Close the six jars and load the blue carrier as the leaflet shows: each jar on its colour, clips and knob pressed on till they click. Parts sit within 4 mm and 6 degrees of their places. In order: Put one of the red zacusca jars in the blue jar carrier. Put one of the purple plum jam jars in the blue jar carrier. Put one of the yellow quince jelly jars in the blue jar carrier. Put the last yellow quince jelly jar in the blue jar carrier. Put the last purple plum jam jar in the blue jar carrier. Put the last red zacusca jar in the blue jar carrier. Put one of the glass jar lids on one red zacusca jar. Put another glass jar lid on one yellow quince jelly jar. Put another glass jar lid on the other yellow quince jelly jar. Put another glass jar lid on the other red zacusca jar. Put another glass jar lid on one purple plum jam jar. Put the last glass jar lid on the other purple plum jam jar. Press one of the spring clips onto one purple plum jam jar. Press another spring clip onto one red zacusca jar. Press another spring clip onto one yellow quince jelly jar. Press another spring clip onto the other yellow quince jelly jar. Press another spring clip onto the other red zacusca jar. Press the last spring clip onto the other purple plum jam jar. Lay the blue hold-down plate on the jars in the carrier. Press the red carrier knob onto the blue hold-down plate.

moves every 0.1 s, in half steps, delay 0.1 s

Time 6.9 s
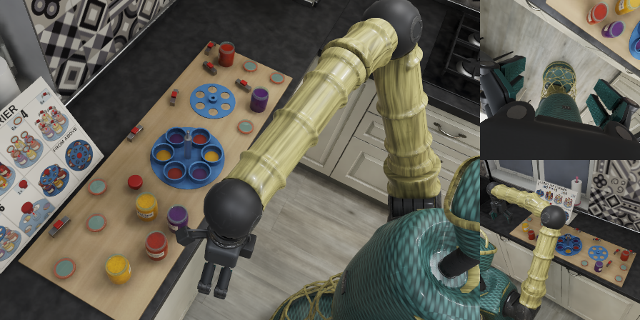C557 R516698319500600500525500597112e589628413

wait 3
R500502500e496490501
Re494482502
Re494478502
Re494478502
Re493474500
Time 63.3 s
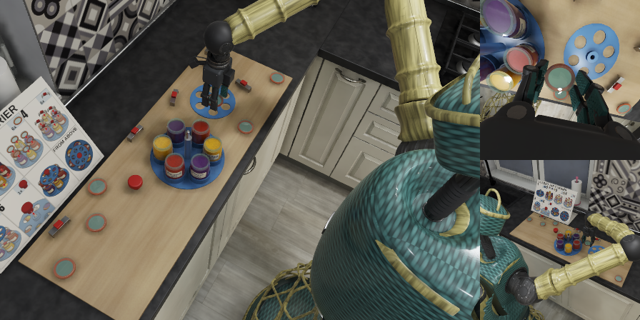C557 R509746463500600500546500589051e614641499

R463512424e436490474
R474514446e451496481
R487508472
hold
R501500498
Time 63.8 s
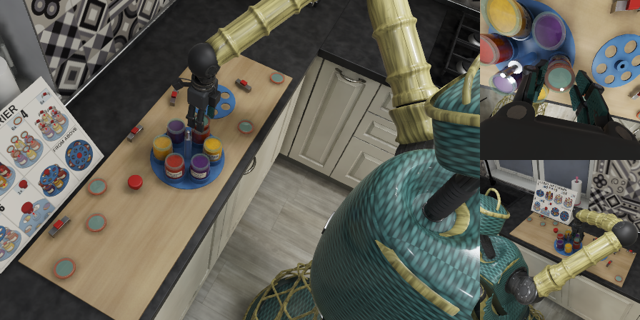C557 R501748446500600500546500589051e599639493

R500500500
R498502499
R500510500
R500522500
R500524500
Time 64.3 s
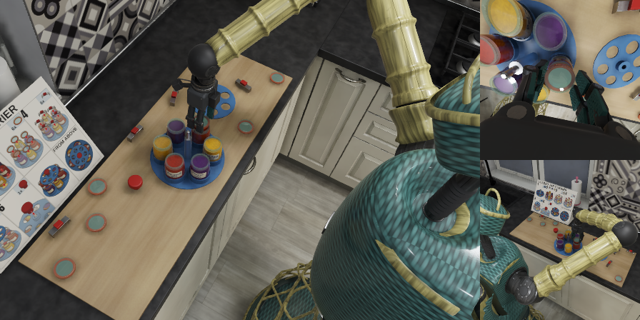C557 R501749446500600500546500589051e598639493

R500520500
hold
hold
R500502500
hold
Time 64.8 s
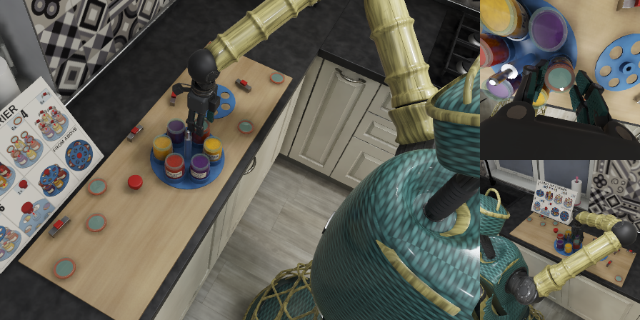C557 R501753446500600500546500589051e597640493

R500502500500502500512
hold
R500502500500500500500
hold
R500496500
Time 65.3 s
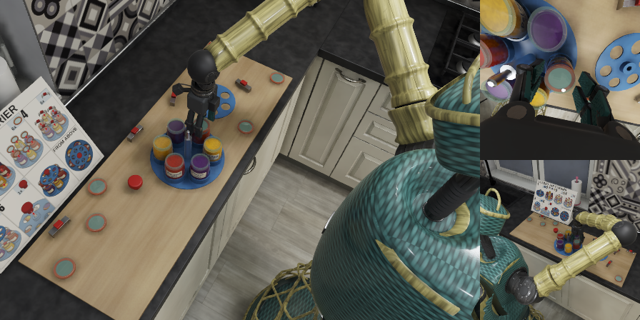C557 R501754446500600500546500589064e597640493

R503484500500504500500e510498503
R510470503500510500509e523492503
R533464513500522500500e547480505
R558464524500532500500e571478511
R582472532500536500500e593482518
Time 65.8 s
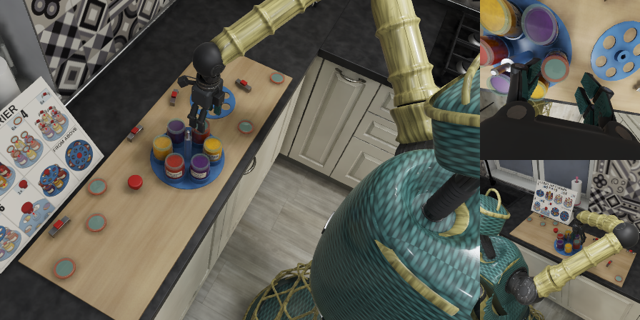C557 R504749448500600500554500584073e602638494

R597486539500536500500e605492520
R600512542498536499500e601504522
R592536538500534497500e586518523
R576564533500530497500e556528522
R560584525501526498500e528532520
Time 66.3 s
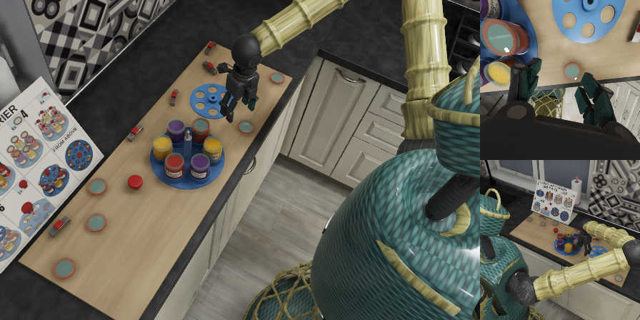C557 R528748457499600500578501562073e628637499

R539582516501518498500e503528515
R521566506501510498500e491524511
R507536503e491512505
hold
hold
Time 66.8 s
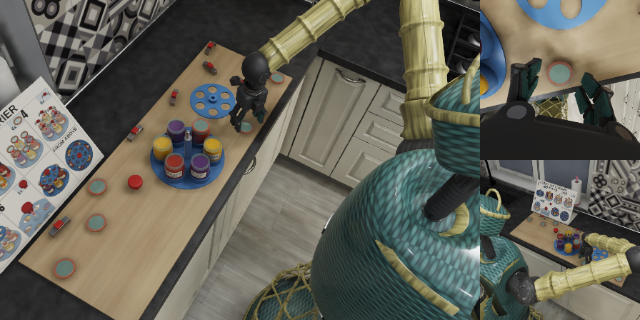C557 R538766462500600500586500550073e630644503

hold
R500512497
R500524497
R500526497
R500518497
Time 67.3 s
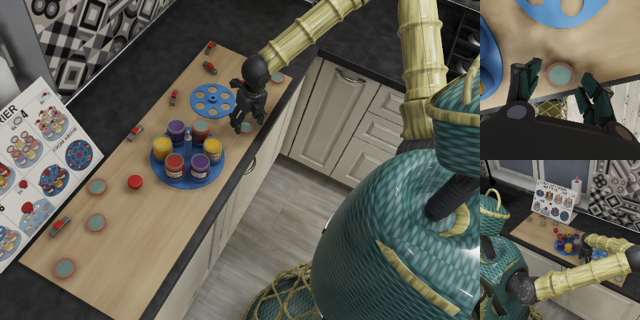C557 R538769461500600500586500550073e629645503

R501508498
R500502500
hold
R498500499500500500460
R498498499500500500460
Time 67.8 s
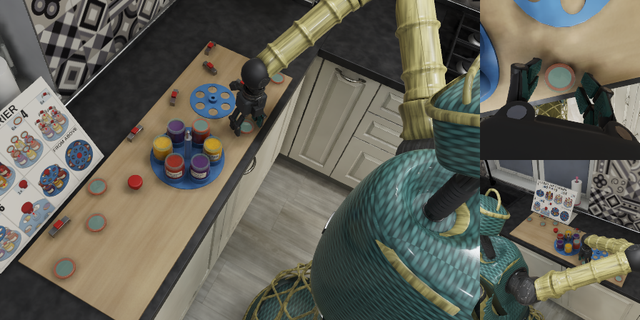C557 R538771461500600500586500550073e627645503

R498498499500500500460
R501500498500500500460
R501500498500500500490
R500500500500500500490
R498496499500500500490
R497472495500504500500e510494498
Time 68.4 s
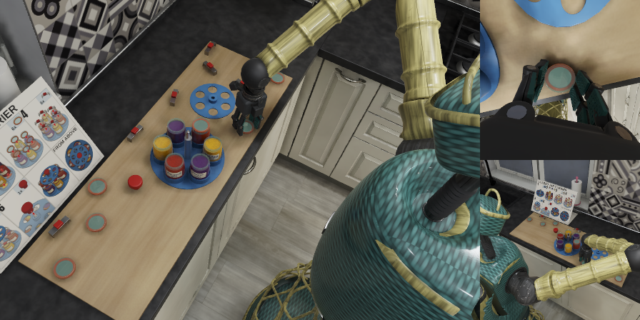C557 R538771461500600500586500550051e627645503

R490444487500508500500e515480491
R478424472500516500500e501462480
R464416458500522500500e480450471
R450424444500524500500e459448465
R442434435500524500500e442450461
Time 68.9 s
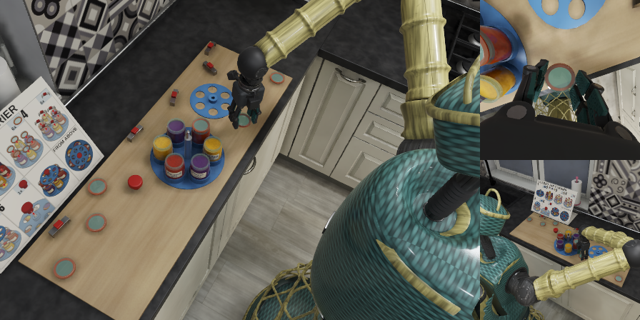C557 R532754455500600500592500538051e627638500

R438448430500524500500e430454456
R436460426499524502500e424458454
R435480425499526502500e415466452
R438498430499528502500e415474452
R458518451497524500500e432490466
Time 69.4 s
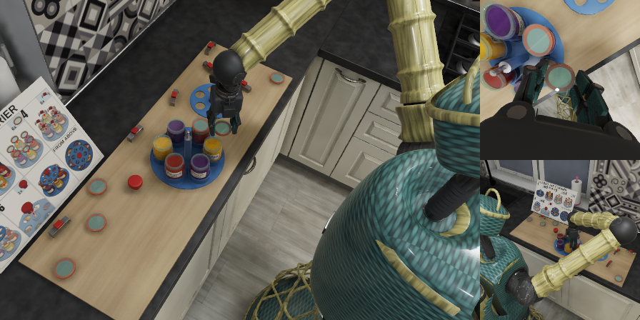C557 R516744435500600501599500515051e608625487

R477528474499518502500e455500482
R493520492
hold
R501500498500500500500
hold
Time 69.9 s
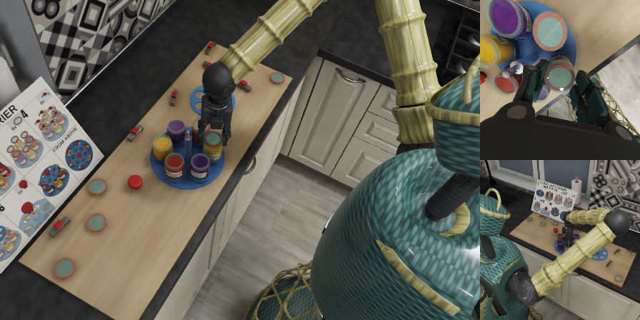C557 R511748430499600500600501505051e597624482

R498502499
R500512500
R501520498
R501522498
R500518500
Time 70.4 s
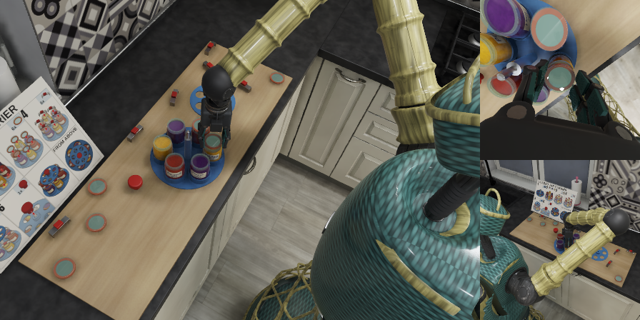C557 R511751430500600500600500505051e595625482

R500510500
hold
hold
R501502498500500500513
hold
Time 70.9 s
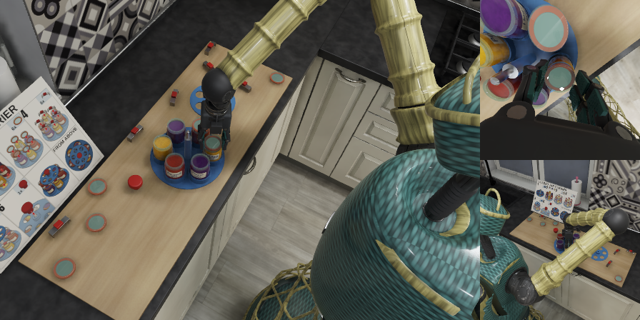C557 R511753430500600500600500505052e594625481

hold
R498498499
R500486503e511502506
R504466508e529496508
R519458528500500500508e552492516
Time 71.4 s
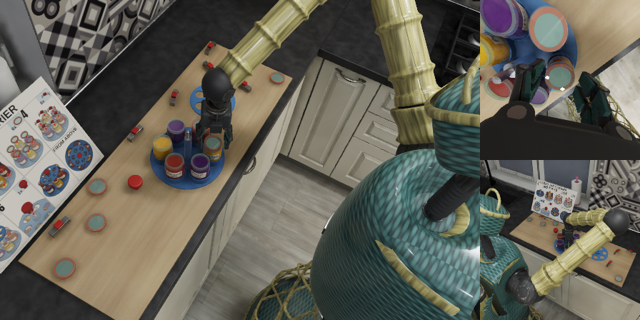C557 R511751431500600500600500505065e595625482

R537464556e574498529
R550480576e590510539
R554494587e591520540
R555504591e590526539
R557510589e586528536
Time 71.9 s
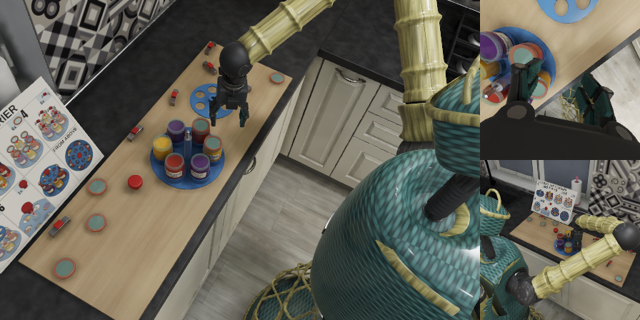C557 R522745448499600500600501505072e615627490

R556514586e583532534
R555514588e583534531
R555518588e581538527
R555520588e579540523
R555522588e579542520
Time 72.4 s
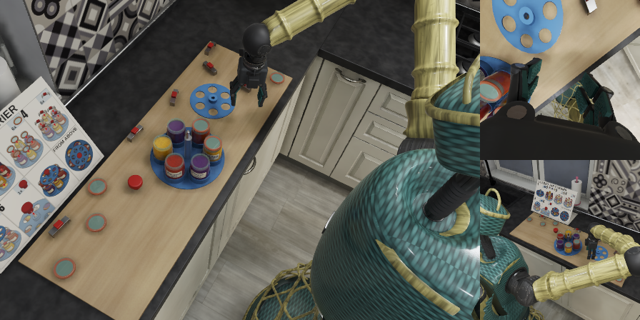C557 R536749469499600499600501505072e639636499

R556522586e576542517
R556524586e573544515
R555526585e570546512
R554526587e565548509
R554528587e563548507
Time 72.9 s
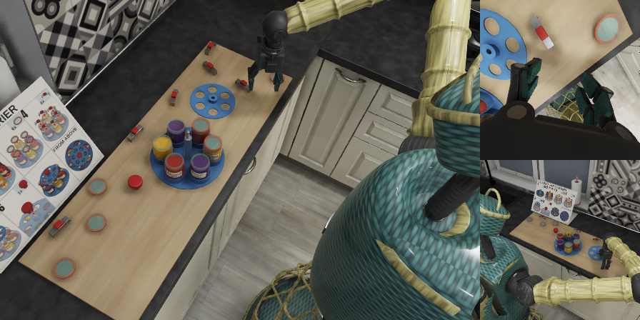C557 R552756495499600499600501505073e660649504

R554530587e559550506
R555532585e556550504
R548532574e544544502
R536530557e529536503
R522522536
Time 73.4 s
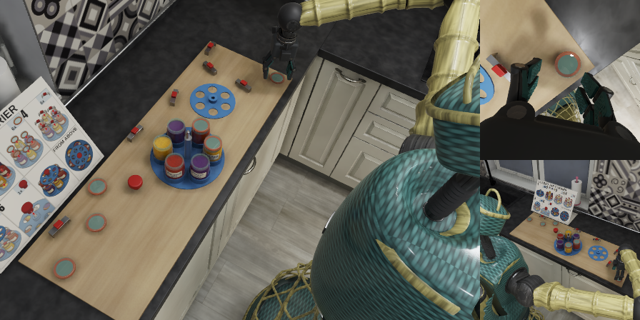C557 R565764516499600499600501505073e677663505

R509510515
R502500501501500498500
hold
hold
R497512497
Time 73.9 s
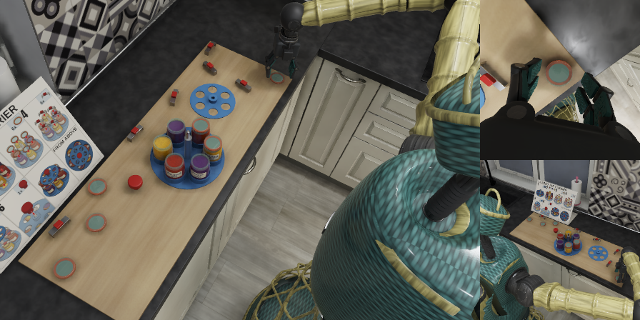C557 R567766520500600500600500505072e679665506

R494524498
R496524499
R498516499
R501508498
hold
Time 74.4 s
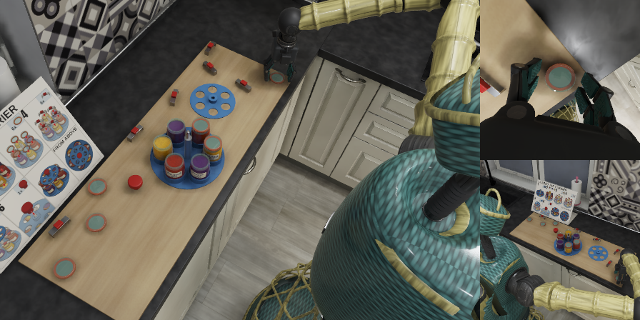C557 R567771520500600500600500505072e676665506

hold
R498498499500500500460
R500500497500502500460
R500500497500500500460
R498500499500500500460
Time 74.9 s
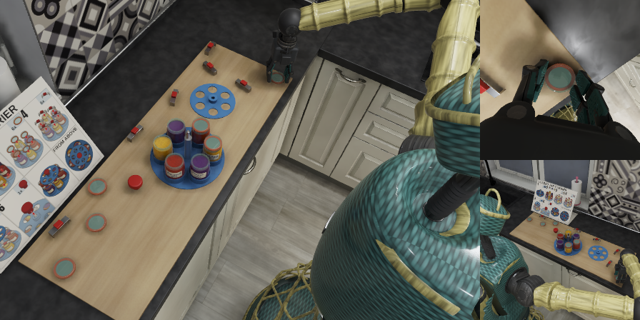C557 R567771519500600500600500504052e676665506

R497496497500500500490
R486480486500500500490e493492499
R470460471500500500490e481476498
R451452453e457456496
R435454437e436446497
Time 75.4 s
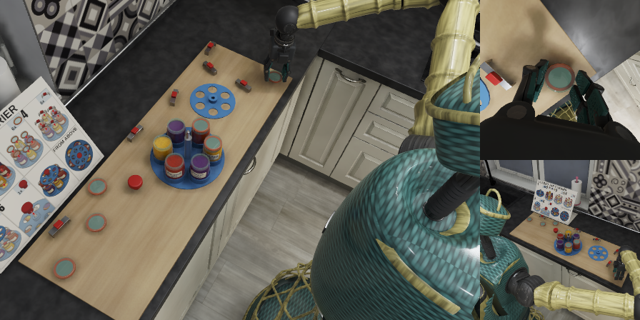C557 R563766516500600500600500504052e674663506

R424458431e423448497
R420464431e420450495
R420468433e415452491
R420472436e413456490
R416474438e410462487
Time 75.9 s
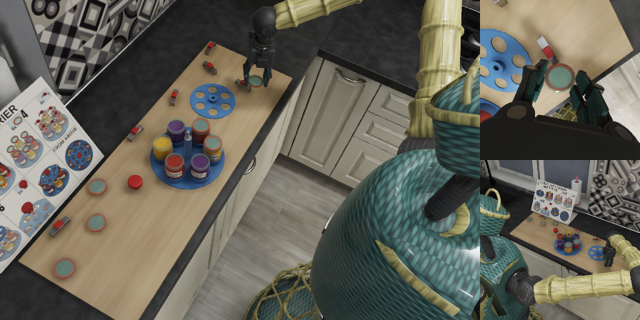C557 R542756498501600500600499504052e652648505

R414474438e410466484
R412476440e408470480
R411476444e409474479
R410480446e408478477
R410482446e408480475
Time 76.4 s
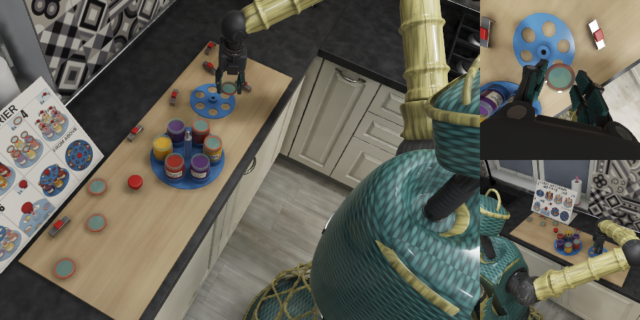C557 R520750482501600500600499504052e627638500

R410482443500500503500e410484471
R410482443e411490470
R412486440e414492467
R414488438e414494464
R419490432e418496462
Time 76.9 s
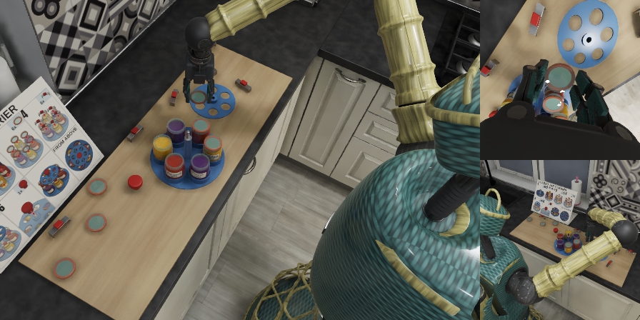C557 R496746466501600500600499504052e602634491

R424492426e420496459
R434496419e424496457
R442500412e430494456
R454504407e437494454
R468512405e444494455
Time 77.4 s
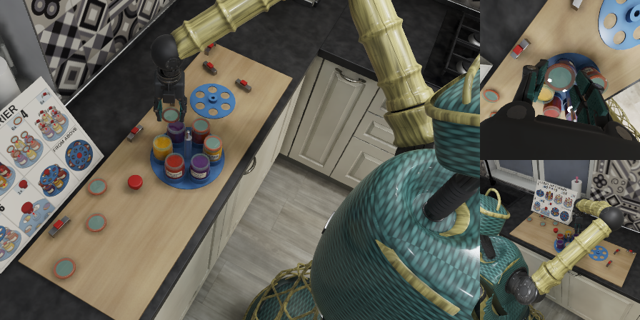C557 R478745445500600500600499504052e580633480

R481514418e455496464
R490514438e467498474
R498510468e484500487
hold
hold
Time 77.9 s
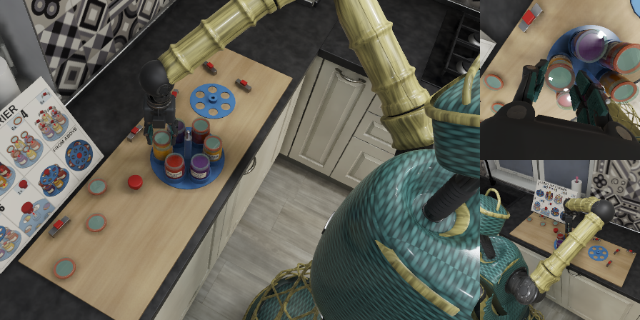C557 R474749429500600500600500504052e569632471

hold
R498508499
R498518499
R500522500
R500518500
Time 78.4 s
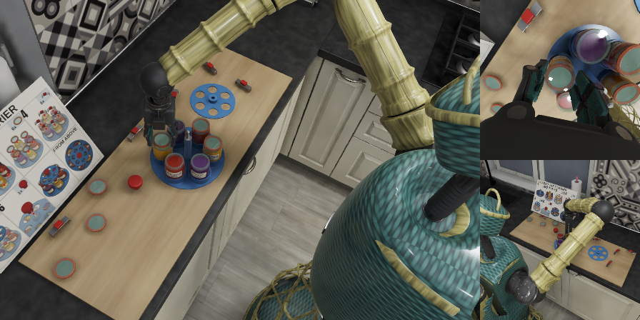C557 R474751429500600500600500504052e569632471

R501510498
hold
hold
R500502500500500500512
hold
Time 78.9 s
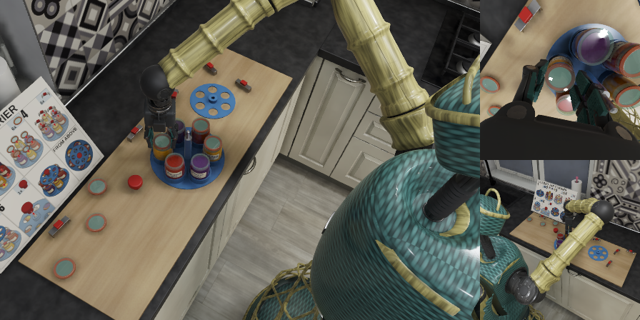C557 R474753429500600500600500504052e568633471

hold
hold
R498488499500498500500
R494470495500494500500e509494502
R478460485500486500508e498498496
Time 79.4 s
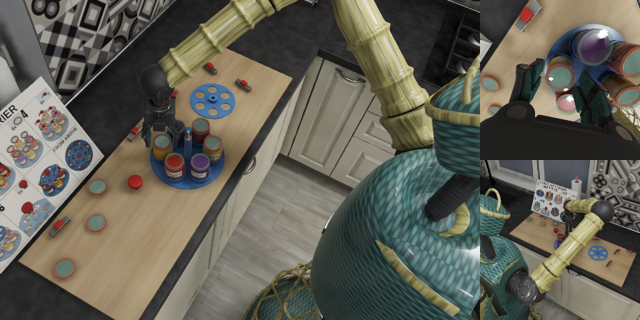C557 R474752429500600500600500506064e568633471

R457466468500476500500e474508484
R435482453500470500500e449520471
R420498443500470500500e432532461
R414510441500472500500e424540454
R414518441500474500500e424546451
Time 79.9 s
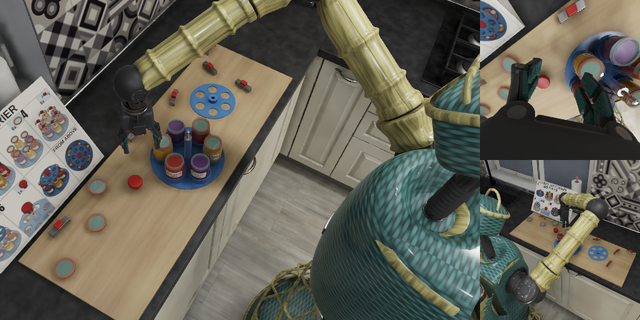C557 R458746418501600500596500529072e559637465

R415526442502474501500e425550450
R418536442500474503500e428556450
R421548445500474503500e430562449
R428558450500472503500e435568450
R444562461500474503500e447564460
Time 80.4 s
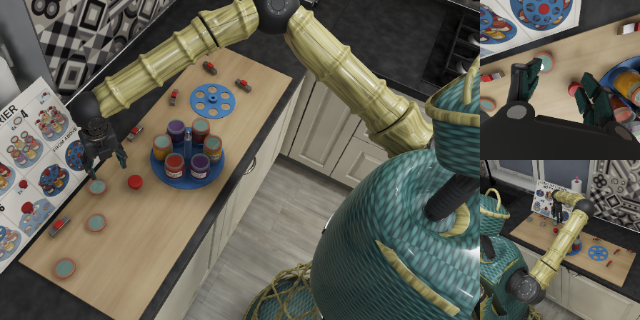C557 R436756403501600500586499551072e539651451

R468560477500480503500e465550477
R486542492500488503500e482530491
R496520499
R500504500
R500500500500500500500
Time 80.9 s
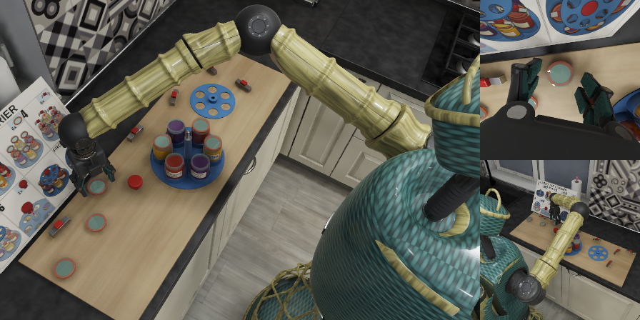C557 R430767399500600500579500562072e530663445

hold
hold
R502512501
R502524501
R502526501
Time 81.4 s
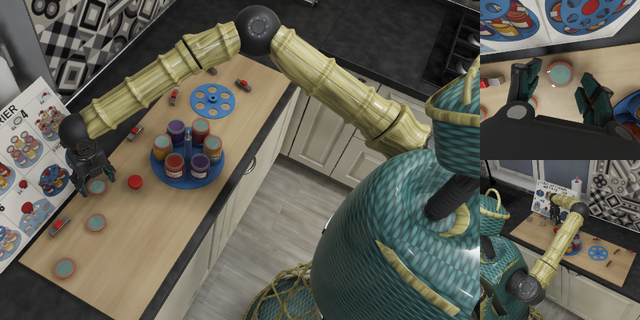C557 R430768399500600500579500562072e530663445

R500518500
hold
R501500498
R500500500502500501460
R500500500500500500460
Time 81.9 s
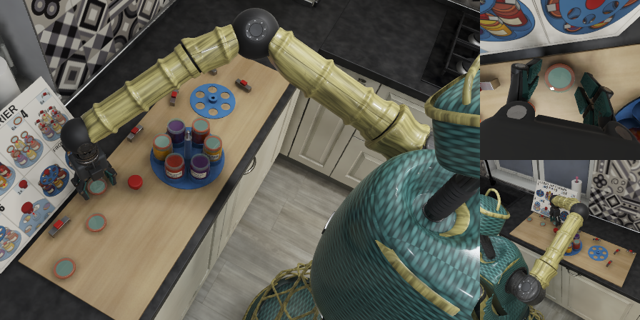C557 R430771399500600500579500562072e529665445

R500500500500500500460
R500500500500500500460
R503494500500498500490
R510474500500496500490e511486512
R522450505500492500490e522470520
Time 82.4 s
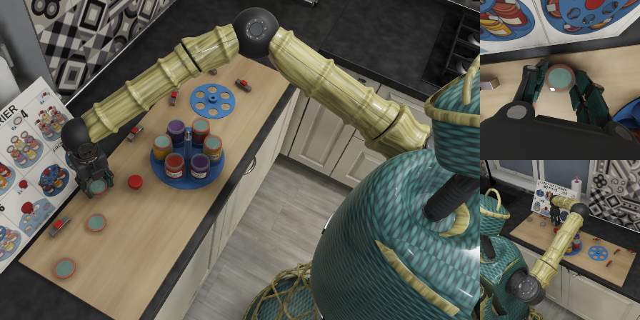C557 R430771399500600500578500562051e529665445

R544434512500486500500e538452533
R565432519500482500500e552440544
R578436521498484499500e561440552
R585444522500484497500e564448554
R589454523500484497500e567454554
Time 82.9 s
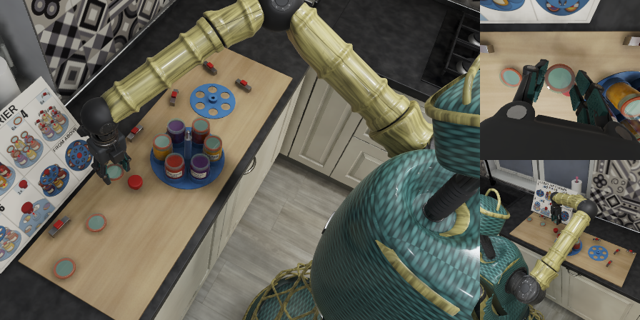C557 R445754403499600500569501572051e541651455

R594460524500484497500e571456552
R597466526500484497500e573462553
R597472526500484497500e574468552
R597484526500482497500e572476550
R594498524500480497500e566486548
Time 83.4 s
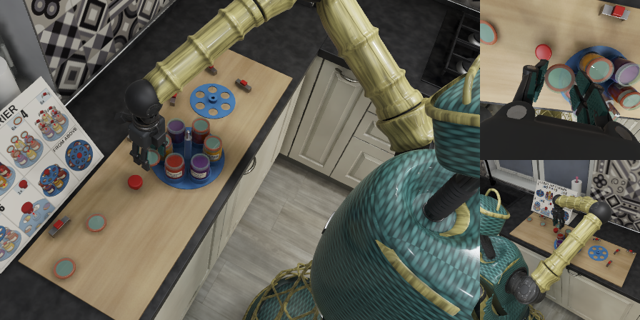C557 R471745410499600500557500582051e560640469

R572514519500482497500e547498538
R545526511500486497500e522508523
R520520503500490497500e507510513
R504506501
R500500500500500500500
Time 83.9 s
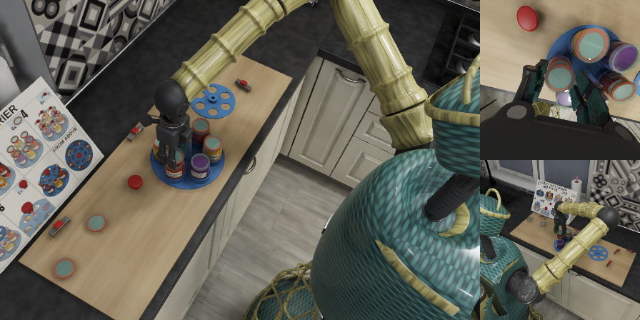C557 R484748413500600500546500589051e571639478

R501500498
hold
R500502500
R500512500
R500520500
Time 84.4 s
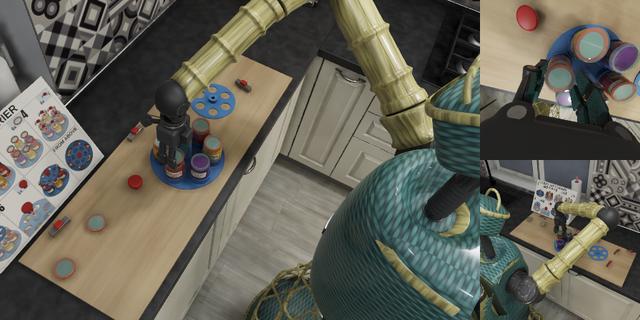C557 R484749413500600500546500589051e571639478

R500522500
R500520500
hold
R500502500
hold
hold
